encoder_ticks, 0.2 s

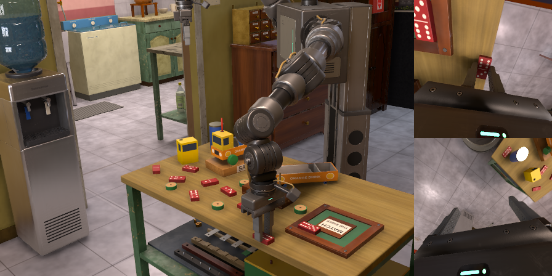R joints 150 -1 -147 96 -27 55 -172, 517 -99 394, 0 0 -100, 0 100 0, 110. L joints 82 64 -124 34 -60 31 14, 401 776 19, 0 0 -100, 83 56 0, 25. Torso joints 737. Base. Camera 624 1819 666, -8 -94 -34, -99 10 -5
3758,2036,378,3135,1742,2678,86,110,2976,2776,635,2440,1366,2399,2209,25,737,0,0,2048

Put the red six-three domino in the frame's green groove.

3759,2036,378,3136,1742,2678,87,110,3004,2790,637,2463,1345,2379,2199,0,737,0,0,2048
